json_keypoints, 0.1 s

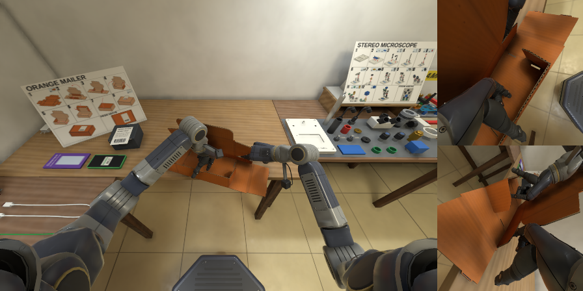R 534 -162 803, 52 -6 -85, 20 98 5, 66, tips 15 -7 124, 16 104 124, 6 43 74, -10 41 65, -21 39 59. L 476 66 795, -32 30 -90, -69 57 44, 58, tips 15 10 124, 15 -82 129, 6 -44 69, -10 -41 61, -21 -40 55. Base. Head 0 48. Camera 110 1 1361, 67 0 -74, 0 -100 0
{"right": {"points": [470.8, -155.1, 905.2, 525.1, -204.3, 800.9, 542.1, -120.3, 805.5], "thumb": [14.9, -7.2, 124.2], "index": [15.8, 104.0, 124.3], "middle": [6.1, 43.4, 74.4], "ring": [-10.1, 40.6, 65.5], "little": [-21.4, 39.1, 59.4]}, "left": {"points": [514.1, 29.3, 903.0, 449.0, 87.9, 812.3, 502.7, 43.3, 778.2], "thumb": [15.3, 9.8, 123.8], "index": [14.8, -81.9, 128.7], "middle": [6.5, -44.0, 69.3], "ring": [-9.6, -41.0, 61.4], "little": [-21.4, -39.7, 55.4]}, "base": [0.0, 0.0, 0.000], "head": [-0.001, 0.838]}

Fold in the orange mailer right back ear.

{"right": {"points": [464.3, -195.7, 922.1, 515.0, -233.9, 813.4, 530.4, -160.0, 821.1], "thumb": [14.9, -1.5, 124.5], "index": [15.3, 92.9, 125.5], "middle": [6.1, 43.4, 74.0], "ring": [-9.8, 40.7, 64.8], "little": [-21.3, 39.1, 59.0]}, "left": {"points": [513.9, 27.1, 894.7, 445.5, 88.4, 807.1, 502.0, 41.1, 769.1], "thumb": [15.2, 8.4, 124.0], "index": [15.1, -98.1, 125.7], "middle": [6.5, -43.9, 71.1], "ring": [-9.6, -41.0, 63.3], "little": [-21.3, -39.3, 57.1]}, "base": [-0.1, -0.1, 0.000], "head": [0.001, 0.839]}
